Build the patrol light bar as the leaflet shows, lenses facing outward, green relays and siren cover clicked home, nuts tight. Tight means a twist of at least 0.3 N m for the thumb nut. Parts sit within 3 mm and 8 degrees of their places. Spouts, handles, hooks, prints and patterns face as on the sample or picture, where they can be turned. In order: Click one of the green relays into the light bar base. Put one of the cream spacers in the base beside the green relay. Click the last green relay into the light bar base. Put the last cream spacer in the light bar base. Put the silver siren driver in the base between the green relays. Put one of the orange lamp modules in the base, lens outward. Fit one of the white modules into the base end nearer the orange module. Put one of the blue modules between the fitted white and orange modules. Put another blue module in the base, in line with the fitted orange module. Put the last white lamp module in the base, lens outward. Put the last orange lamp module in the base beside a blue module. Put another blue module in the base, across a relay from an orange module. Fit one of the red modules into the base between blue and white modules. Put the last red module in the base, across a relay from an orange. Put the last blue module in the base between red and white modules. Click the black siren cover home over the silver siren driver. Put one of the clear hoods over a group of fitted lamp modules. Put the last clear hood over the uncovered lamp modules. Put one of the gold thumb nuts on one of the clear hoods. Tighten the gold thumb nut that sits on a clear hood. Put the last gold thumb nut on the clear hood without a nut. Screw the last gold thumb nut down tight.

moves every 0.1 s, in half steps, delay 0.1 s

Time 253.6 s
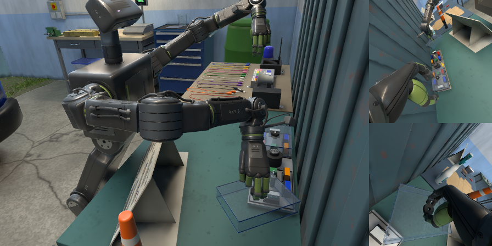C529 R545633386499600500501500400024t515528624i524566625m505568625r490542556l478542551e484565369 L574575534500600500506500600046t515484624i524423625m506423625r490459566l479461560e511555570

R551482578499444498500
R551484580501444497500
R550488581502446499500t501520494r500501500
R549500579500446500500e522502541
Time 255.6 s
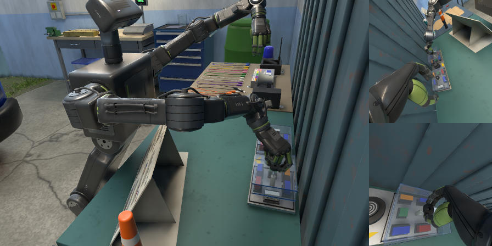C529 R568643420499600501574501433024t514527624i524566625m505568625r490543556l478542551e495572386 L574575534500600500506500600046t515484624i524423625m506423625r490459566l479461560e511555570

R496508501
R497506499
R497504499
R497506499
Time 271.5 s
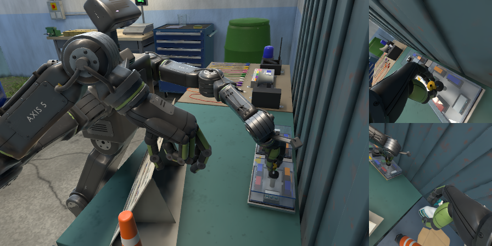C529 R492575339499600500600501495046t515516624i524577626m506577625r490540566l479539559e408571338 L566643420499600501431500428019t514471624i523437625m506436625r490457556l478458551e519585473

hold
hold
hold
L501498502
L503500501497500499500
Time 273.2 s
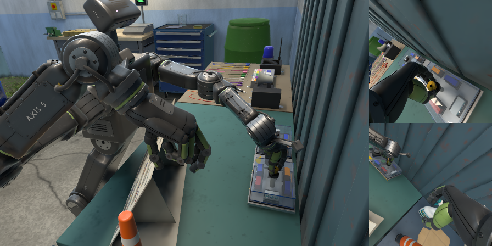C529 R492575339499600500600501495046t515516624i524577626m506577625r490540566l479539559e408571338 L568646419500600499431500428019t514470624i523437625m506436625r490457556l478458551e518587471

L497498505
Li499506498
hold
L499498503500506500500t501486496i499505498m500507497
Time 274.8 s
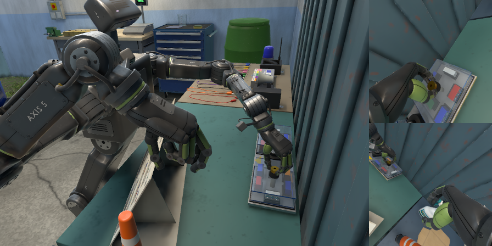C529 R492575339499600500600501495046t515516624i524577626m506577625r490540566l479539559e408571338 L568646419500600500443500582018t515471624i524438625m506436625r490457556l478458551e534589514

L500494500497574499500
L502494499497572499500
L501494497497572499500
L499494498498572501500
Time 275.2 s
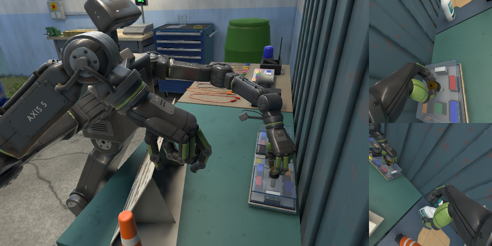C529 R492575340499600500600501495046t515516624i524577626m506577625r490540566l479539559e408571338 L568646419501600500494500600018t516471624i524438625m506436625r490457556l478458551e533594510

L497494499498568501500
L497494499497566499500
L497494499497548499500
L495494497498522501500
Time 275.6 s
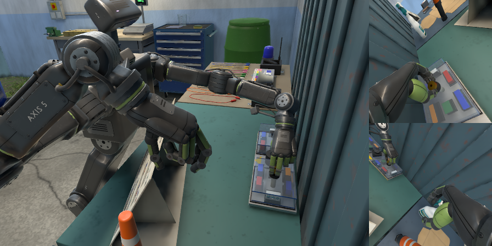C529 R492575339499600500600501495046t515516624i524577626m506577625r490540566l479539559e408571338 L568646419501600499538500593018t516470624i524437625m506436625r490457556l478458551e530595496

hold
L496494499
Lt499481494m500508498
L495494497500500500500t499491498i499504499m500504499
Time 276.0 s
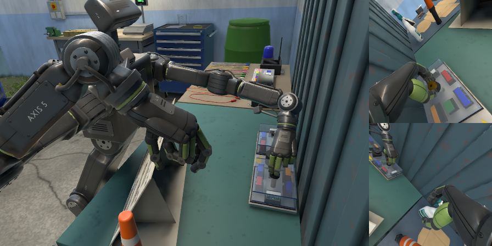C529 R492575340499600500600501495046t515516624i524577626m506577625r490540566l479539559e408571338 L568646420501600499540501591018t516470624i524437625m506436625r490457556l478458551e529594495

L495492497501500502500t500501500i500499500m500500499
L497492499501486502500t500502500i500497500m500498499
L497494499501466502500t500503500i500495500m500495500e512502542
L497496503501446502500t500503499i500494500m500494500r500502502l500501502
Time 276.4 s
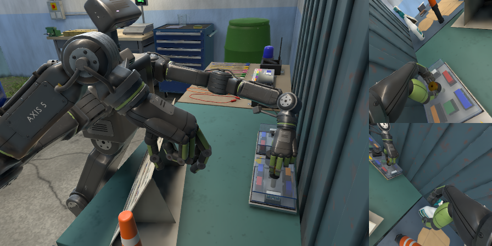C529 R492575339499600500600501495046t515516624i524577626m506577625r490540566l479539559e408571338 L568646419500600500529500596025t516475625i524435625m507434624r490457556l478458551e531594499

L495496504500432500500t500503499m500496500r500501504l500501503
L495498504500426500500i500497500m500498500r500502507l501502506e512484557
L496496501498426501500t499501500m500499501l500501504
L498498501499430503500r500500504
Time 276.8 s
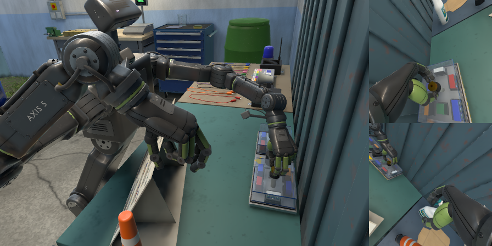C529 R492575340499600500600501495046t515516624i524577626m506577625r490540566l479539559e408571338 L568646419501600500476500597032t516478624i524430625m507430625r490459562l478460556e533591512

L496500501501430502500r500500502l500500502e501496504
L499498503500424500500t500499500r500500502
L499498503500416500500
L501496502500410500500r500500502l501500501
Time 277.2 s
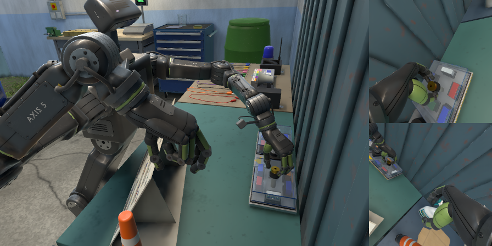C529 R492575339499600500600501495046t515516624i524577626m506577625r490540566l479539559e408571338 L568646419500600500427500569032t515477624i524430625m507430625r490459564l478460558e534589512

L499498503500404500500r500501501
L499498503500400500500r500501501l500500501
L499498503501398502500l500501501
L499500503503398501500
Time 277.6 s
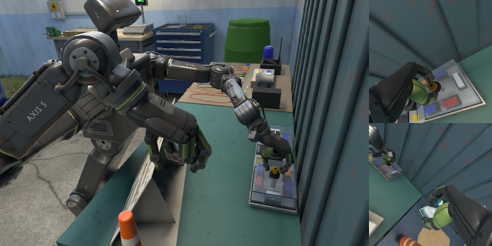C529 R492575339499600500600501495046t515516624i524577626m506577625r490540566l479539559e408571338 L568646419500600499400500502032t515477624i524430625m507430625r490460566l478460559e531591497

L499500503503398501500e455502388
L497500503503410501500
L495498504501426502500
L495500504500442500500
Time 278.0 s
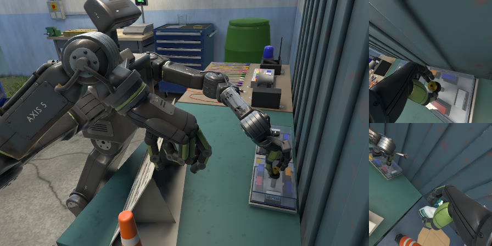C529 R492575339499600500600501495046t515516624i524577626m506577625r490540566l479539559e408571338 L568646419500600500421499438032t515477624i524430625m507430625r490460566l478461559e521591476

L496498506502468499500
hold
L499498504
hold
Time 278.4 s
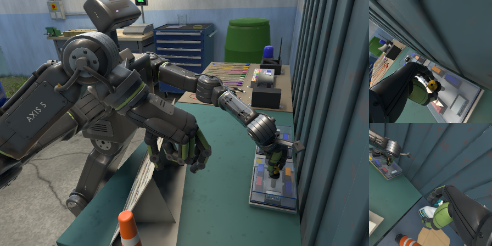C529 R492575339499600500600501495046t515516624i524577626m506577625r490540566l479539559e408571338 L568646419500600500431500428032t515477624i524430625m507430625r490460566l478461559e517591470

L497498503
Lt500496500i500504500m500505500
L497498505
L500498506t500496500i500504500m500506500
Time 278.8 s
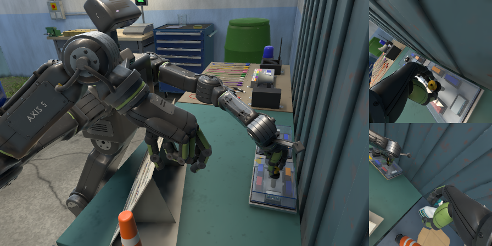C529 R492575339499600500600501495046t515516624i524577626m506577625r490540566l479539559e408571338 L568646419500600500430500428026t515474624i524432625m507433626r490460566l478461559e517591470

L500498506498502501500t500497500i500504500
L499498504498510501500t500501500i499500500m500501499e510494511
L499498503500528500500t500495499i499501500m500503499r500500499
L499496503499548498500t500492498i499502499m500504498r500500497l501500497
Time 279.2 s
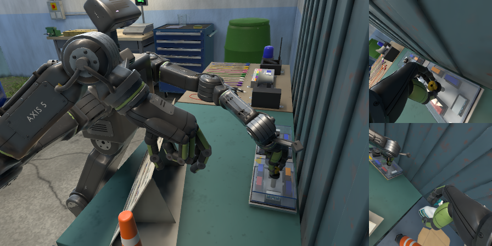C529 R492575339499600500600501495046t515516624i524577626m506577625r490540566l479539559e408571338 L569646419500600500424500436023t515473624i523434625m506435625r490460566l478461559e520590475

L497496503497572499500
L499496503498588501500i500504499m500505498r500500497e546492590
L499496503500596500500t500491498i500505499m500506498r500500497l501499497
L499496503500600500500t500489497m499507498r500500497
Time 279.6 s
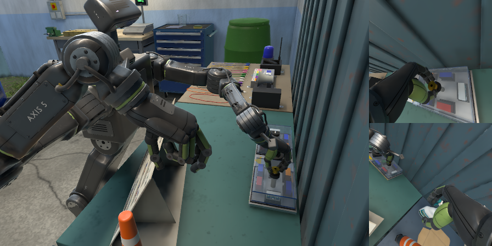C529 R492575340499600500600501495046t515516624i524577626m506577625r490540566l479539559e408571338 L569646419500600500400500493020t516471624i524435625m507436625r490460562l479461556e530589494

L496494501498600501500t500487497i499506499r500500497e523492583
L496494501498598501500t500485496i499507498m500508497r500500497l500500498
L498494501497592499500t500484495i498508498m500509496l500500498
L498496501498586501500t500485495r500499498e504496539
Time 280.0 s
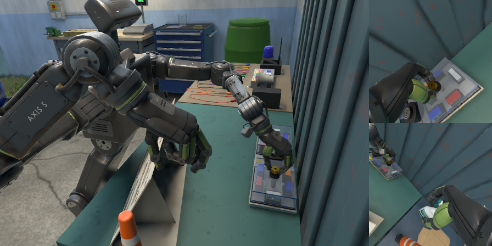C529 R492575339499600500600501495046t515516624i524577626m506577625r490540566l479539559e408571338 L568646419500600501421499562019t516470624i524435625m506436625r491460559l479460553e534589510

L498494501498580501500t500487496i499507498m500508497l500499499
L498494501498574501500t500488497r499499499l500499499
L498494501498572501500r499499499
L496494501497572499500t499490497i499505498m500507497l500499499
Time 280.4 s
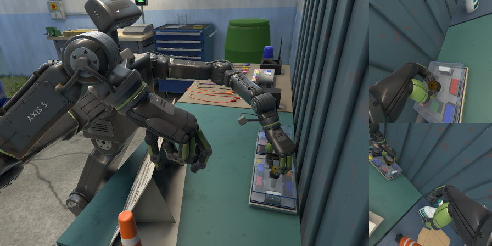C529 R492575339499600500600501495046t515516624i524577626m506577625r490540566l479539559e408571338 L569646419499600501468499595019t516471624i524436625m506437625r490459557l479459552e534591513

L496494501497574499500t499492498i499503499m500505498r500499499
L496494501498574501500t499491497i499504499r500499499l500499499
L497494503498568501500t500489497m500506498
L497496503499562498500t500488497i499505499r500499499
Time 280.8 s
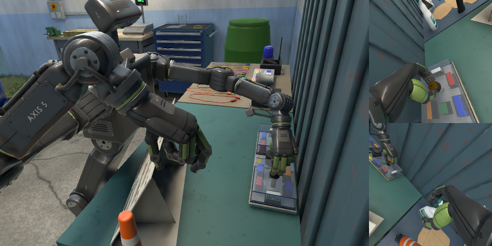C529 R492575339499600500600501495046t515516624i524577626m506577625r490540566l479539559e408571338 L568646419499600500521500598020t516471624i524436625m506436625r490458556l478458551e531595502

L496496501499546498500t500486496i499507498m500508497
L496494501499522498500
L497494503499506498500t500487496i499505498
hold
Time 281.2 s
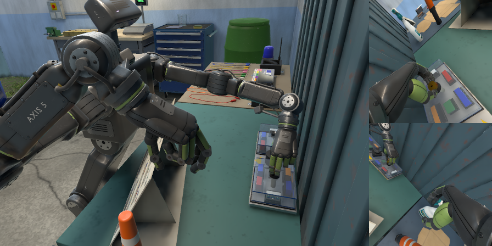C529 R492575339499600500600501495046t515516624i524577626m506577625r490540566l479539559e408571338 L568646419500600500541500591019t516471624i524436625m506437625r490457556l478458551e529594493

Lt499488497i499504499m500506498
Lt500494499i500502500m500503499
Lt500500501i500501500m500501500
L497494503500488500500t500502500i500498500m500498500
L497494503500468500500t500504500i500496500m500496500e514500550
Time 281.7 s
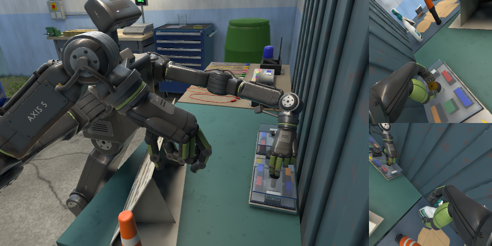C529 R492575339499600500600501495046t515516624i524577626m506577625r490540566l479539559e408571338 L568646419500600500540500592022t516473625i524436625m506437626r490457556l478458551e529594495

L497496505502448499500t500503499i500495500m500495500
L497498505500434500500i500497500
L497500505498426501500m500496500r500502502l500501501
L497498503498426501500i500499500r500502506l501502505
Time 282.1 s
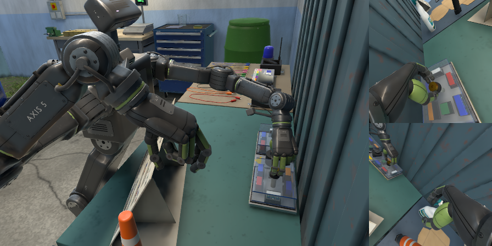C529 R492575340499600500600501495046t515516624i524577626m506577625r490540566l479539559e408571338 L568646419500600501499499600030t515477624i524431625m506432626r490457556l478458551e533593510

L498496501500428500500r500501505l500502504
L498498501501430502500i500499500r500501503l501502504e501490508
L499498503498426501500i500499500r500500502l500501504e499510496
L499500504500420500500r500500502
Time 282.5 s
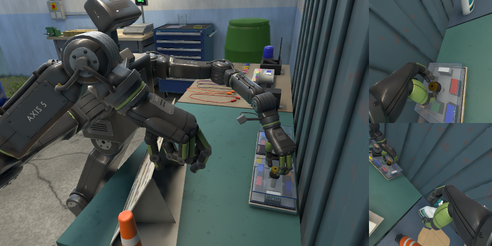C529 R492575339499600500600501495046t515516624i524577626m506577625r490540566l479539559e408571338 L568646419500600501447500585032t516477624i524430625m506430626r490460561l479461556e534590514

L499498503500414500500r500500502l500500503
L501498502500406500500r500500502
L501498502500400500500r500500502e486498427
L498498501500398500500t499500500r500500502
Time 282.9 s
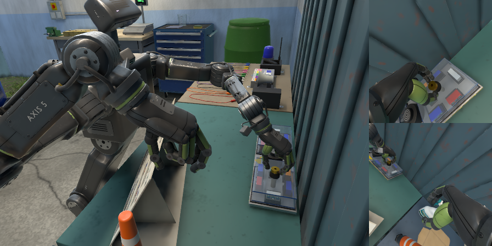C529 R492575340499600500600501495046t515516624i524577626m506577625r490540566l479539559e408571338 L568646419500600500406500534032t516477624i524430625m506429626r490460564l478461559e532590503

L499498503500398500500r500500502
L497500503501398502500
L497498503503406501500e450496392
L497500503503422501500
